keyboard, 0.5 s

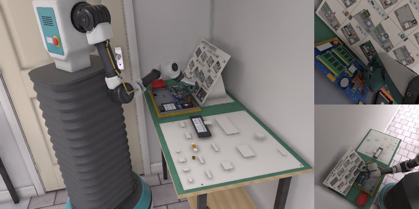R 130 621 1296, 3 100 2, 91 -3 41, 1, tips 16 36 106, 18 58 107, 6 45 63, -10 41 57, -22 42 51. Base. Camera 642, -3 46 89, 100 7 0

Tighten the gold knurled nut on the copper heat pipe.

> a2 e56 x1 thumb 0 -3 2 index 0 1 2 ring 0 1 -1
